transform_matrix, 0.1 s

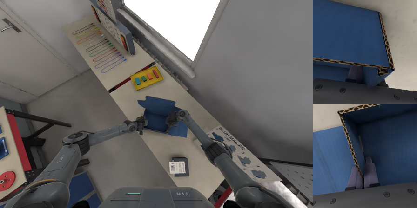R 377 -122 16, -10 2 -99, 23 97 0, 7. L 434 116 23, 44 -4 -90, 19 98 5, 15. Base. Head 0 69. Camera 216 0 966, 36 0 -93, 0 -100 0
right matrix: -0.967 0.235 -0.098 0.377 0.234 0.972 0.021 -0.122 0.101 -0.002 -0.995 0.016; gripper: 0.007
left matrix: -0.879 0.190 0.437 0.434 0.191 0.981 -0.041 0.116 -0.437 0.047 -0.898 0.023; gripper: 0.015
base: 0.000 0.000 0.000
head: 0.000 1.200

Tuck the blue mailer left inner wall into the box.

right matrix: -0.965 0.237 -0.116 0.374 0.236 0.972 0.025 -0.123 0.119 -0.004 -0.993 0.010; gripper: 0.000
left matrix: -0.864 0.184 0.469 0.437 0.190 0.981 -0.037 0.119 -0.467 0.057 -0.883 0.017; gripper: 0.008
